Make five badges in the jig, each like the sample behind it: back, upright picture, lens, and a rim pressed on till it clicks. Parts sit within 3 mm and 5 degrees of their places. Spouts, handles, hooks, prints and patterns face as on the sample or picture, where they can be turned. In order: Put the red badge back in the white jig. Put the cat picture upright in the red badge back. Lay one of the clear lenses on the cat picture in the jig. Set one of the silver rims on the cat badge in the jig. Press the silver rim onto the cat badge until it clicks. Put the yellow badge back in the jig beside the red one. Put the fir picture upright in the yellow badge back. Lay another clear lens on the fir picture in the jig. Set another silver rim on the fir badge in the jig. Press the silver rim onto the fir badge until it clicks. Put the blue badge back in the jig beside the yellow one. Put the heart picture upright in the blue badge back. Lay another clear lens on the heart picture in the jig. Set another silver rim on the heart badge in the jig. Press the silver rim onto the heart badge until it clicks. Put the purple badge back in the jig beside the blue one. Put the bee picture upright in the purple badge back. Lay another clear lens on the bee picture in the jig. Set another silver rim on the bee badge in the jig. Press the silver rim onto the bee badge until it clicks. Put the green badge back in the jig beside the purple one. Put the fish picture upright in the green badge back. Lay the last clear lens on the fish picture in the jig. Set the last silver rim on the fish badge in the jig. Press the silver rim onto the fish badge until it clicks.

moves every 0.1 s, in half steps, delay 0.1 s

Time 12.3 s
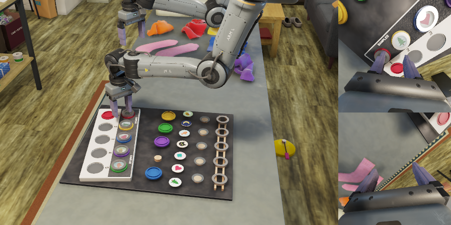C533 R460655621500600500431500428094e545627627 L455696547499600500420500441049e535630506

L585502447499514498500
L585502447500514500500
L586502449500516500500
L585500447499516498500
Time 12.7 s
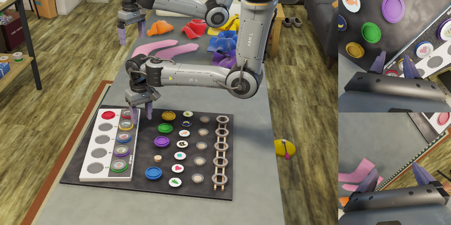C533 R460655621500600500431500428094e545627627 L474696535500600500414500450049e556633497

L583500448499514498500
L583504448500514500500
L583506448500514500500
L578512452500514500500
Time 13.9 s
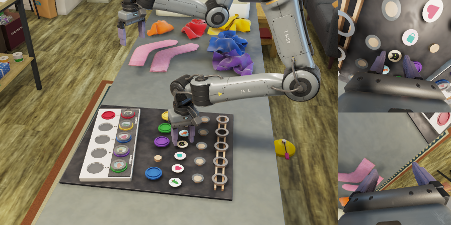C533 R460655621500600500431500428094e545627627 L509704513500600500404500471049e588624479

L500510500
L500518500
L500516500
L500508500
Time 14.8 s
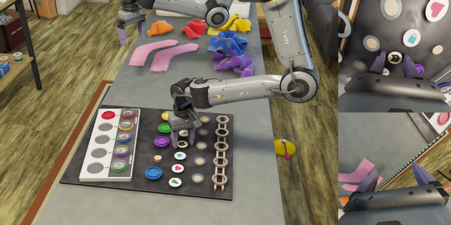C533 R460655621500600500431500428094e545627627 L509707514500600500404500472049e586624478

hold
L500500500500500500497
L500500500500500500490
hold
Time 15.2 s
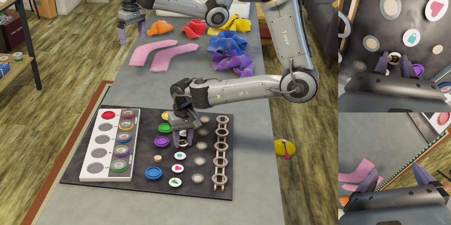C533 R460655621500600500431500428094e545627627 L509707514500600500404500472036e586624478

L500500500500498500509
hold
hold
hold
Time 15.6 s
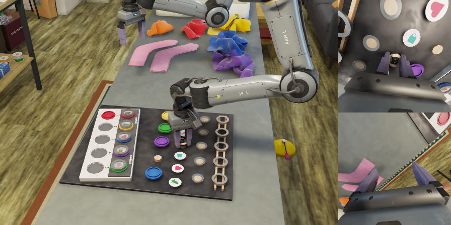C533 R460655621500600500431500428094e545627627 L508707514500600500404500471028e586624478

hold
hold
L500490500500502500500
L496476501
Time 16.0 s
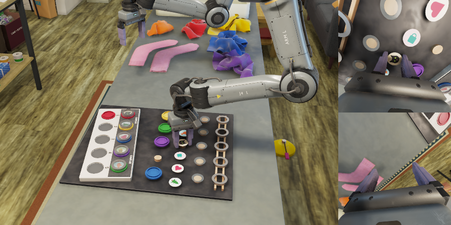C533 R460655621500600500431500428094e545627627 L508707514500600500404500471038e586624478

L482464510500504500500
L466458523499508498500
L441464537500510500500
L423476548500510500500
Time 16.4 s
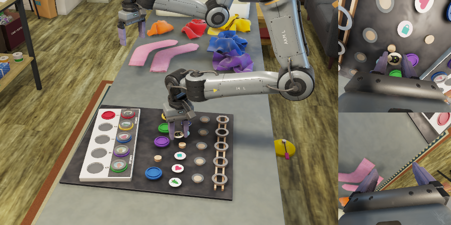C533 R460655621500600500431500428094e545627627 L503699517500600500403500476038e586626483

L416488550500508500500
L415494553500508500500
L415498555500508500500
L415500553500508500500
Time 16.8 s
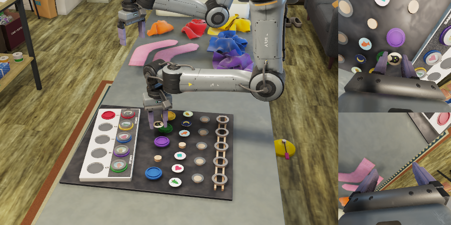C533 R460655621500600500431500428094e545627627 L485696528500600500402500482038e569631492

L415500553500510500500
L415498553500510500500
L415498553500508500500
L417500552501508502500
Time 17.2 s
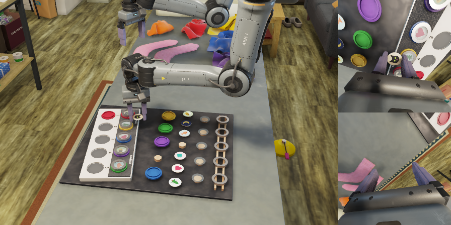C533 R460655621500600500431500428094e545627627 L468696539501600500401500488038e547632500

L415502553501508502500
L416504550500508500500
L422508550500508500500
L430516543501508502500
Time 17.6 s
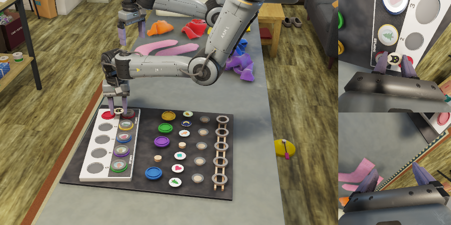C533 R460655621500600500431500428094e545627627 L447697552501600500400501495038e526627508

L453524529501508502500
L474526516
L492524507500502500500
L498514501
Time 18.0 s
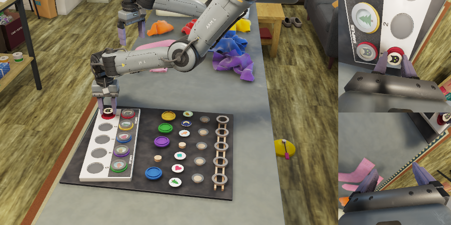C533 R460655621500600500431500428094e545627627 L438702558500600500400500500038e511619513

L500506500
hold
hold
L500500500500500500509
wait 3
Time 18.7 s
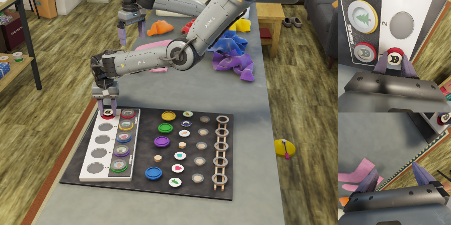C533 R460655621500600500431500428094e545627627 L438703558500600500400500500038e510618514

hold
hold
hold
hold
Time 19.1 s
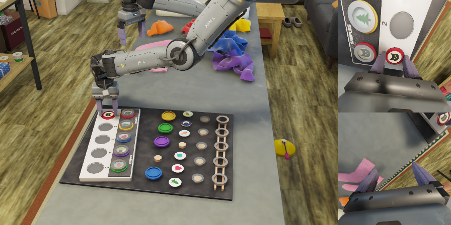C533 R460655621500600500431500428094e545627627 L438703558500600500400500500047e510618514

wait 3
L503488501500498500500
L508476499500496500503
L531472498500488500500
L560476496500480500500
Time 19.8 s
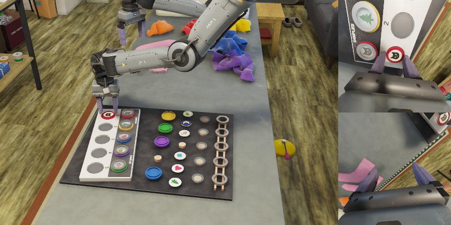C533 R460655621500600500431500428094e545627627 L438700558500600500400500499047e512619513

L588484493500476500500
L603490492500476500503
L610496494500476500500
L613500495499476498500
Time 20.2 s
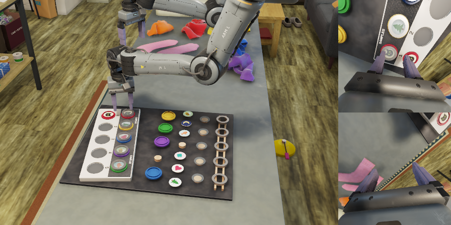C533 R460655621500600500431500428094e545627627 L456696556499600500402499482050e531628508

L612502493499476498500
L610500494500476500500
L611500491500478500500
L609502492499478498500
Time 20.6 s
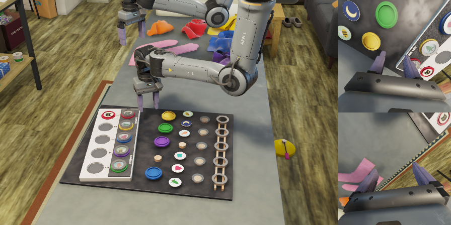C533 R460655621500600500431500428094e545627627 L480696555499600500407499465050e551633499

L610502494499476498500
L610500494502476499500
L609502492502478499500
L607506492500478500500
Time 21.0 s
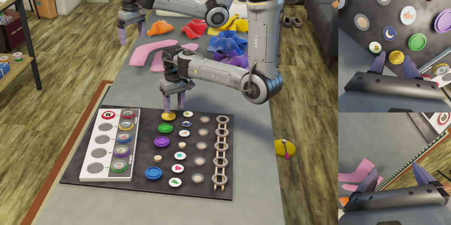C533 R460655621500600500431500428094e545627627 L504696553500600500414500448050e565631486

L600510495500476500500
L589516494499478498500
L562524495499482498500
L535530498500488500500
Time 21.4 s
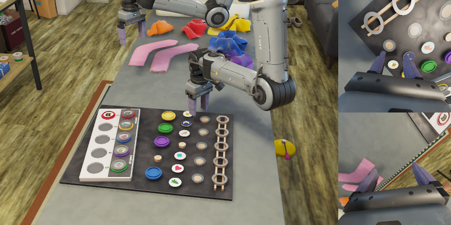C533 R460655621500600500431500428094e545627627 L527698552500600500425500434050e568628472

L515524501500494500500
L504514501
L500506500
hold
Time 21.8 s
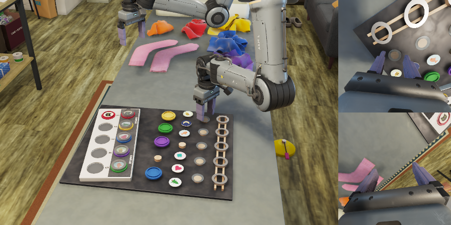C533 R460655621500600500431500428094e545627627 L531703552500600500429500430050e567628471

hold
hold
L498510501
L498520501
